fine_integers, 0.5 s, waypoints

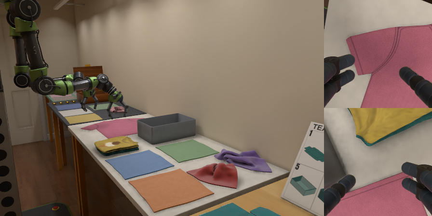R 528 -226 151, 1 -25 -97, -95 31 -9, 61, tips 0 -39 145, 12 39 146, -12 39 146. L 462 153 143, 1 8 -100, 98 21 2, 58, tips 0 37 145, 12 -38 146, -12 -38 146. Base. Camera -57 -1751 538, 50 84 -21, 86 -51 -3
52825,-22598,15100,17339,-24282,3121,6086,0,-3876,14533,1151,3903,14634,-1152,3937,14633,46215,15327,14269,-19463,-24052,-1015,5842,0,3711,14493,1152,-3841,14628,-1151,-3842,14629,0,0,0

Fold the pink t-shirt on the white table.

48158,-15644,8209,19843,-24204,101,4453,0,-2789,14426,1151,3011,14636,-1151,3047,14635,41033,14826,8199,-20366,-23842,-63,4336,0,2678,14413,1151,-2910,14616,-1151,-2911,14616,-4,10,4
